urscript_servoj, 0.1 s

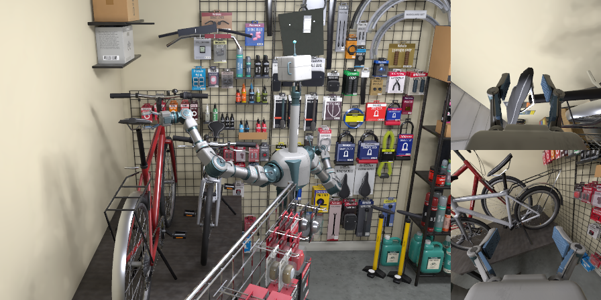R joints -28 29 74 116 -59 78 -36, 267 -514 1280, 87 49 -7, 45 -85 -27, 96. L joints 142 67 -96 76 -156 79 -47, 456 706 1727, 49 87 -1, -2 -1 -100, 60. Torso joints 552. Base. Camera -1154 2067 2274, 59 -74 -32, -78 -62 0
servoj([-0.4921, 0.5083, 1.2969, 2.0285, -1.0338, 1.3556, -0.6241]) # right
rq_move(0) # right
servoj([2.4726, 1.1647, -1.6840, 1.3270, -2.7226, 1.3763, -0.8119]) # left
rq_move(95) # left
set_torso([0.552])
set_base([0.000, 0.000, 0.0000])

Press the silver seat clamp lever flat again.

servoj([-0.4919, 0.5087, 1.2972, 2.0275, -1.0334, 1.3559, -0.6243]) # right
servoj([2.4930, 1.1805, -1.6672, 1.4737, -2.7286, 1.5367, -0.7892]) # left
set_base([0.000, 0.000, -0.0001])
